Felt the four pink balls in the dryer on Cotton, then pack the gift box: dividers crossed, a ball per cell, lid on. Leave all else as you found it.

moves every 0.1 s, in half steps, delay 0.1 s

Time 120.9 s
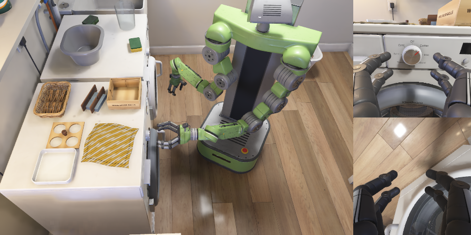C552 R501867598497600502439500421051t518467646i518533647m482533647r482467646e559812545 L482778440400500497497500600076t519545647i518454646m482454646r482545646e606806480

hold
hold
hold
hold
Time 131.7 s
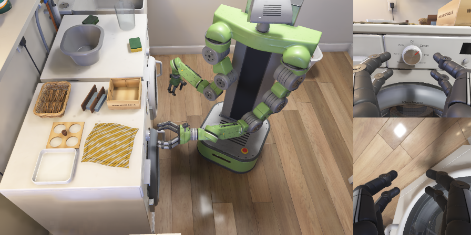C552 R501867598497600502439500421051t518467646i518533647m482533647r482467646e559812545 L482778440400500497497500600076t519545647i518454646m482454646r482545646e606806480

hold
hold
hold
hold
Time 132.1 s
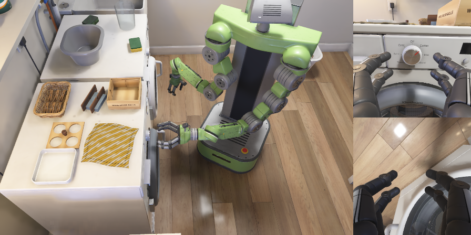C552 R501867598497600502439500421051t518467646i518533647m482533647r482467646e559812545 L482778440400500497497500600076t519545647i518454646m482454646r482545646e606806480

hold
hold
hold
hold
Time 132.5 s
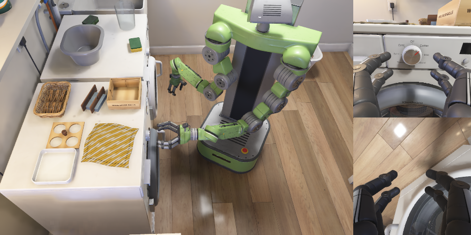C552 R501867598497600502439500421051t518467646i518533647m482533647r482467646e559812545 L482778440400500497497500600076t519545647i518454646m482454646r482545646e606806480

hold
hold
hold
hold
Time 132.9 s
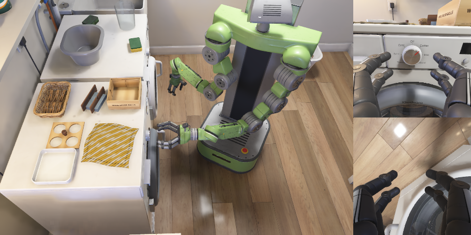C552 R501867598497600502439500421051t518467646i518533647m482533647r482467646e559812545 L482778440400500497497500600076t519545647i518454646m482454646r482545646e606806480

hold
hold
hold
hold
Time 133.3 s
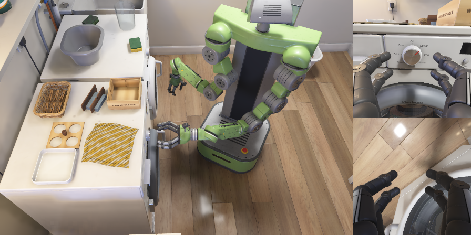C552 R501867598497600502439500421051t518467646i518533647m482533647r482467646e559812545 L482778440400500497497500600076t519545647i518454646m482454646r482545646e606806480

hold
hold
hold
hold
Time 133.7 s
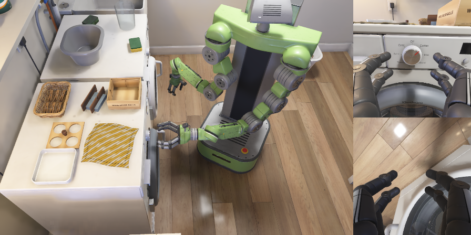C552 R501867598497600502439500421051t518467646i518533647m482533647r482467646e559812545 L482778440400500497497500600076t519545647i518454646m482454646r482545646e606806480

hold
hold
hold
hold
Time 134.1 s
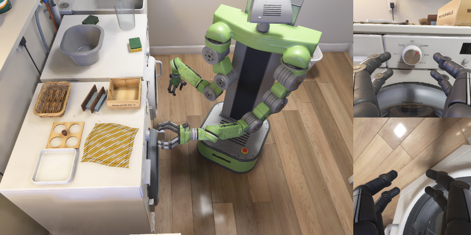C552 R501867598497600502439500421051t518467646i518533647m482533647r482467646e559812545 L482778440400500497497500600076t519545647i518454646m482454646r482545646e606806480

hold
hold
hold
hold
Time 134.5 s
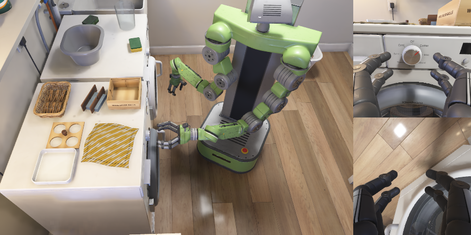C552 R501867598497600502439500421051t518467646i518533647m482533647r482467646e559812545 L482778440400500497497500600076t519545647i518454646m482454646r482545646e606806480

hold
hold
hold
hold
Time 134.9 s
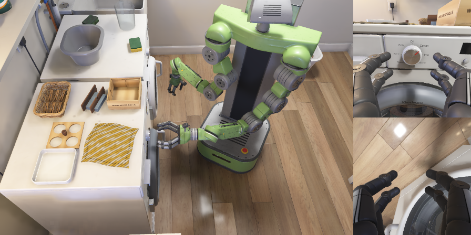C552 R501867598497600502439500421051t518467646i518533647m482533647r482467646e559812545 L482778440400500497497500600076t519545647i518454646m482454646r482545646e606806480

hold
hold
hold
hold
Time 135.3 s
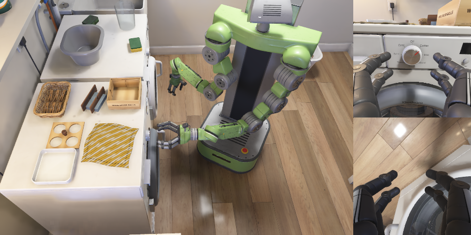C552 R501867598497600502439500421051t518467646i518533647m482533647r482467646e559812545 L482778440400500497497500600076t519545647i518454646m482454646r482545646e606806480

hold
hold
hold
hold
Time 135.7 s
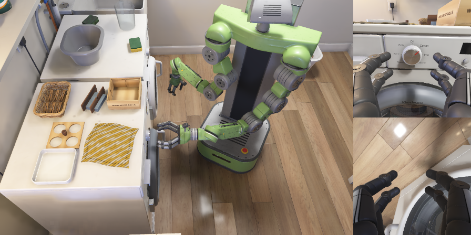C552 R501867598497600502439500421051t518467646i518533647m482533647r482467646e559812545 L482778440400500497497500600076t519545647i518454646m482454646r482545646e606806480

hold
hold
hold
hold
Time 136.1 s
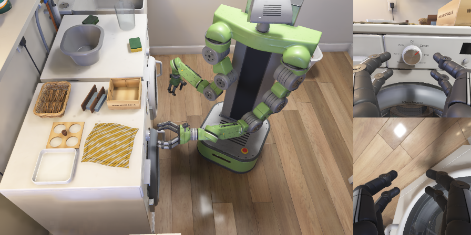C552 R501867598497600502439500421051t518467646i518533647m482533647r482467646e559812545 L482778440400500497497500600076t519545647i518454646m482454646r482545646e606806480

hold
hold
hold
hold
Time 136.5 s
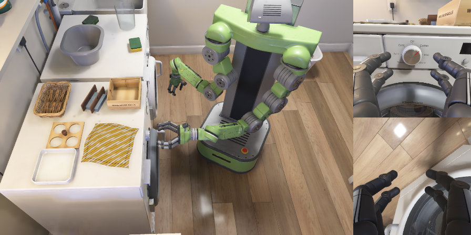C552 R501867598497600502439500421051t518467646i518533647m482533647r482467646e559812545 L482778440400500497497500600076t519545647i518454646m482454646r482545646e606806480

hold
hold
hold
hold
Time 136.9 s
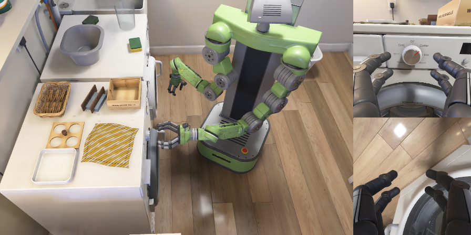C552 R501867598497600502439500421051t518467646i518533647m482533647r482467646e559812545 L482778440400500497497500600076t519545647i518454646m482454646r482545646e606806480

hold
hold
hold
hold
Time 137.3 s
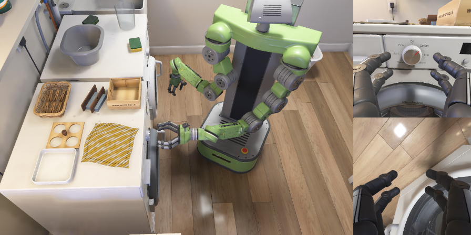C552 R501867598497600502439500421051t518467646i518533647m482533647r482467646e559812545 L482778440400500497497500600076t519545647i518454646m482454646r482545646e606806480

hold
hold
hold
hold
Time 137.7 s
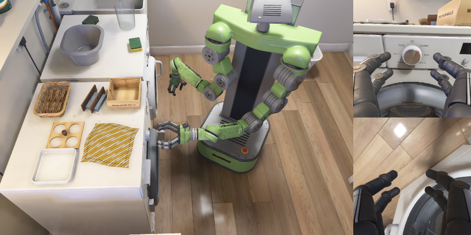C552 R501867598497600502439500421051t518467646i518533647m482533647r482467646e559812545 L482778440400500497497500600076t519545647i518454646m482454646r482545646e606806480

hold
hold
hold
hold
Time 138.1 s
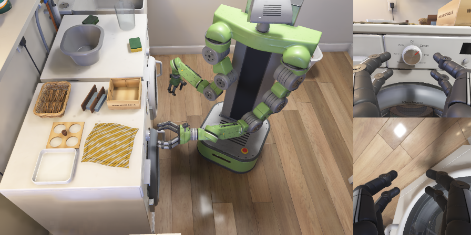C552 R501867598497600502439500421051t518467646i518533647m482533647r482467646e559812545 L482778440400500497497500600076t519545647i518454646m482454646r482545646e606806480

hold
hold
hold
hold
